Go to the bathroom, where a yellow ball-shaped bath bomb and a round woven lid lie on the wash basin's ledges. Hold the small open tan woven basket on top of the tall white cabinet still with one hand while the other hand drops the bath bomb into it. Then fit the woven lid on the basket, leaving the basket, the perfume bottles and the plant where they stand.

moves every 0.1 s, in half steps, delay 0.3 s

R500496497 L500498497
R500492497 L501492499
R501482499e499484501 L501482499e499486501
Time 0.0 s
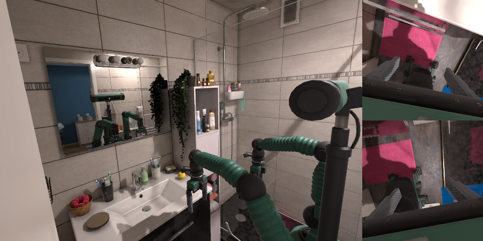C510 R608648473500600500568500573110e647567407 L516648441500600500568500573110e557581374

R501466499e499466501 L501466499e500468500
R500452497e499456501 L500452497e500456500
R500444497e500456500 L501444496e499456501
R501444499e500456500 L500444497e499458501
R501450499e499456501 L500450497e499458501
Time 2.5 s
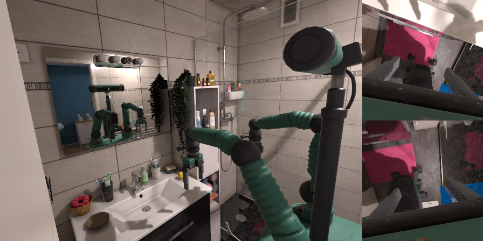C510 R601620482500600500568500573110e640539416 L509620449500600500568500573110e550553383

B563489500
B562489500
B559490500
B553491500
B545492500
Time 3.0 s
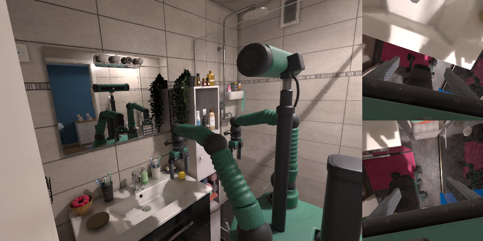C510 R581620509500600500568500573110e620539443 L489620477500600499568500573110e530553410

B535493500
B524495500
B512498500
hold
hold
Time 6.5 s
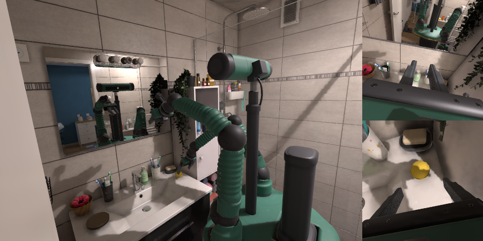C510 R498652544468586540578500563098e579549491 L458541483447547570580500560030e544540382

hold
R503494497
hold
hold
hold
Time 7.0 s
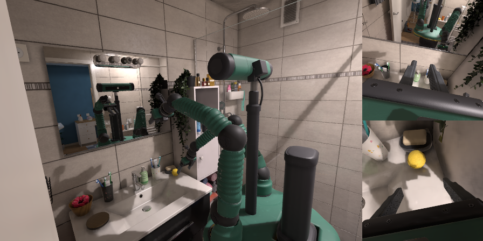C510 R498652544468586540578500563098e579549490 L458542483447547570580500560030e544540382

R476504527506500505500
R453510552512500511500
R444516560515500511500
R448520558515500511500e451534518
R459526546
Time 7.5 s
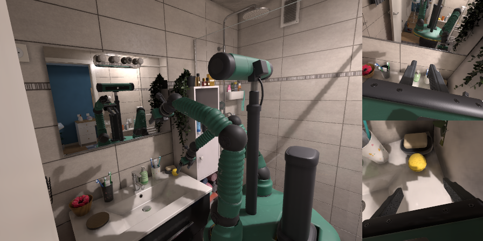C510 R493653549465583543578500563098e575552492 L458541483447547571580500560030e544540382

R472530534506500505496
R482528524
R485524516501498501496
R488520516501500501496
R490520515
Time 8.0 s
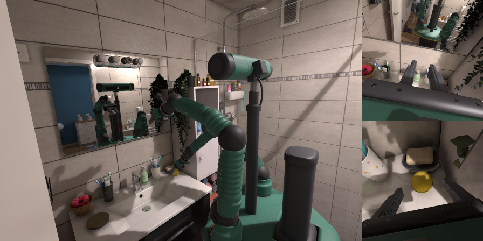C510 R483661560461578549578500563094e565560497 L458542483447547570580500560030e544540382

R493512507500500500496
hold
hold
R503496497501500501496
hold
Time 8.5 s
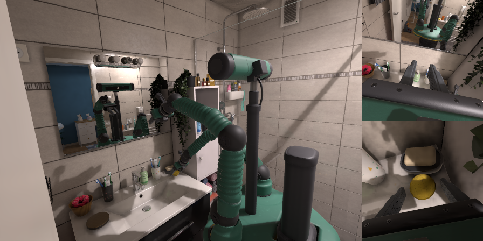C510 R481665563461578549578500563086e562564499 L458542483447547570580500560030e544540382

R501496499500500500496
hold
R501498501500500500496
hold
R501496499500500500496
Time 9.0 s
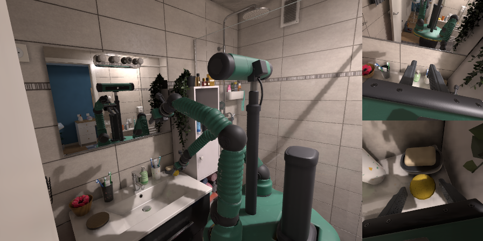C510 R481665562461578549578500563078e561564499 L458542483447547570580500560030e544540382

hold
R501496499500500500496
hold
R501498499500500500496
hold
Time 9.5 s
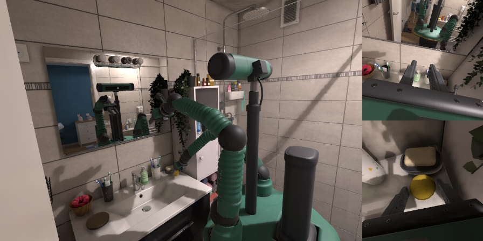C510 R480665563461578549578500563066e562564499 L458542483447547570580500560030e544540382

R501498499500500500496
hold
hold
hold
R520470478499500501496
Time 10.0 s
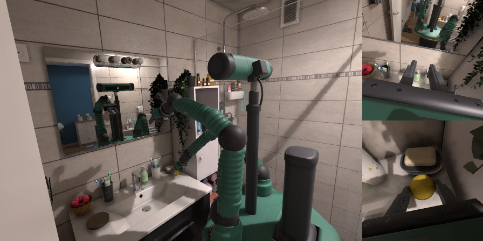C510 R480665563461578549578500563061e561564499 L458542483447547570580500560030e544540382

R537444455
R548430441
R553434438497502500500
R557440433493504502500
R563444430490506502500
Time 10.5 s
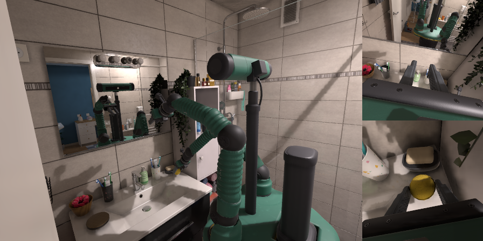C510 R486657556460578548578501563061e568555493 L458542483447547570580500560030e544540382

R565444427489506501500
R568444427487506502500
R564440434488510505500
R561434444488512505500
R556426456485516505500
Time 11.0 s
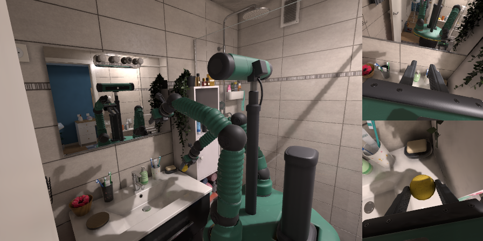C510 R503642538460580544580507559061e587543479 L458542483447547571580500560030e544540382

R550418465482518508500
R547410475482522511500
R542404486484524512500
R538398496482526514500
R536394502481528515500
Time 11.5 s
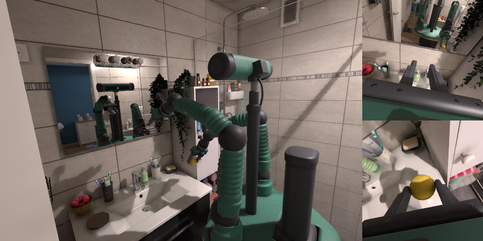C510 R517623528461583539587520544061e604539459 L458542483447547571580500560030e544540382

R533394505481530515500
R530396505483530517500
R526400504484530518500
R523404504484530518500
R519406503486530519500
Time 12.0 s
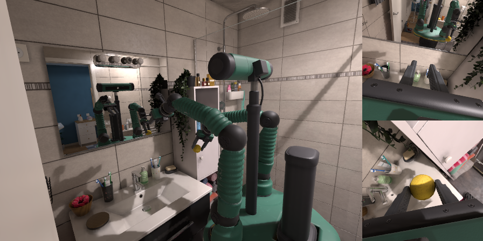C510 R525598528459584536591537517061e611540451 L458542483447547570580500560030e543540382

R516410503484530521500
R511414502486530522500
R507418501487530521500
R506420500488530522500
R506422500488528522500
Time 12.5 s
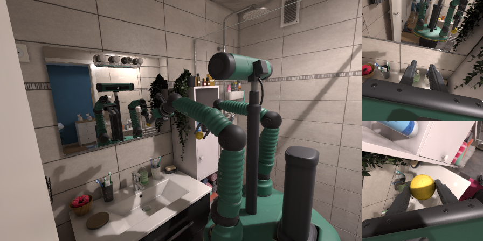C510 R529575529454582535584553486061e611540449 L458542483447547570580500560030e544540382

R507422501487528523500
R506422503487528523500
R504422501488530522500
R504426501488528519500
R503452500494516513500
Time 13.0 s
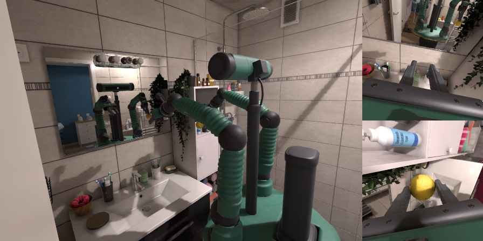C510 R531555530449577538565564459061e609540451 L458542483447547570580500560030e544540382

R503480500497506506500
hold
hold
hold
hold
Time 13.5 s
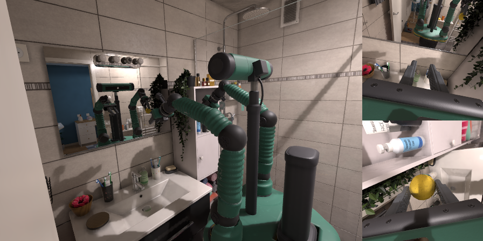C510 R531545530447574541553567447061e608540453 L458542483447547570580500560030e544540382

hold
R501496496
hold
hold
R503498497
